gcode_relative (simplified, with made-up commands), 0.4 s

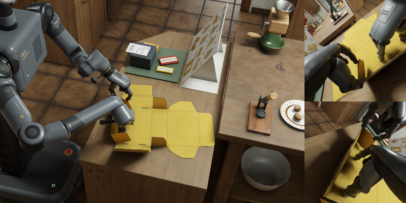R 555 -78 818, 8 3 -100, -17 99 1, 58, tips 16 -4 124, 28 98 126, 6 44 73, -13 40 66. L 502 44 882, 2 -1 -100, -99 -10 -2, 26, tips 18 -17 121, 26 -75 121, 6 -45 64, -14 -43 57. Base. Camera 861 -1195 2179, -12 69 -72, 98 21 4

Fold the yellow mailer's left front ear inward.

T1 G91 G1 X0.0 Y0.0 Z0.0 A0.0 B0.0 C0.0 S59.5
T2 G91 G1 X9.3 Y41.8 Z2.5 A-0.6 B-1.6 C-15.7 S25.6
T2 M100 (thumb) 0.0 1.0 0.1
T2 M100 (index) 0.2 -0.8 1.1
